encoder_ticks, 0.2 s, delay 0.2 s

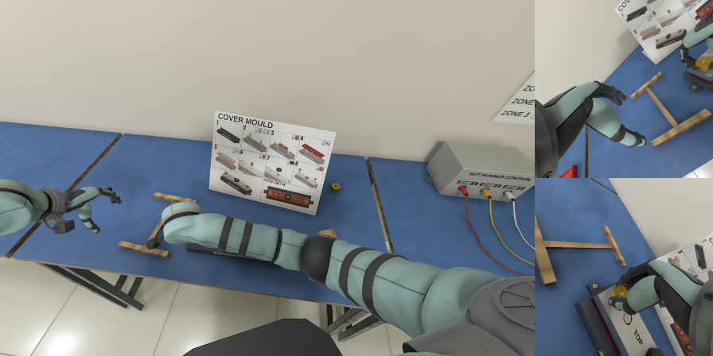R joints 44 -1 -51 79 31 -102 96, 468 87 74, 0 0 -100, 100 0 0, 21, tips 16 23 104, 20 55 105, 5 59 105. L joints 48 75 -56 108 78 -49 42, 500 276 171, 1 -7 -100, -92 39 -4, 70, tips 13 2 104, 20 -81 105, 5 -81 106. Torso joints 319. Base. Head -16 45. Camera 100 -17 648, 64 -20 -74, -27 -96 2
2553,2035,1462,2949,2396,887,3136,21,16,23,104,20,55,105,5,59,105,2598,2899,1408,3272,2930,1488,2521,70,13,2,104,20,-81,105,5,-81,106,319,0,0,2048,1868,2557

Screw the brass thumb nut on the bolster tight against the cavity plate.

2551,2036,1465,2949,2395,880,3139,27,16,21,104,20,59,105,5,62,105,2598,2899,1408,3271,2931,1488,2520,70,13,2,104,20,-81,105,5,-81,106,319,0,0,2048,1868,2557
